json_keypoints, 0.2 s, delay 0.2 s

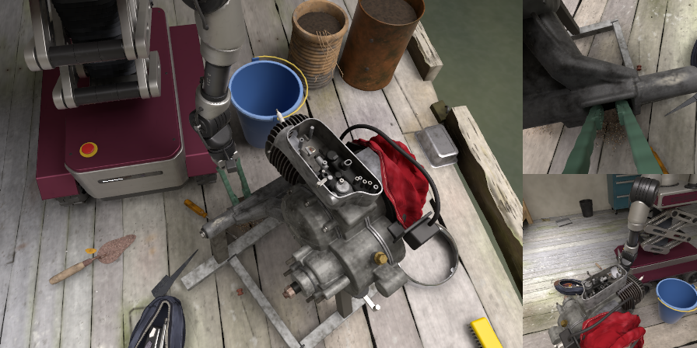R 457 299 233, 46 20 -87, 40 -92 0, 19. Camera 888 230 1204, -45 12 -88, 20 98 4
{"arm": {"points": [402.3, 274.7, 336.5, 449.3, 316.7, 232.6, 464.7, 281.4, 232.4]}}

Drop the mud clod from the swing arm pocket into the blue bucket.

{"arm": {"points": [399.8, 274.3, 338.5, 450.5, 307.7, 234.6, 458.5, 289.3, 234.5]}}
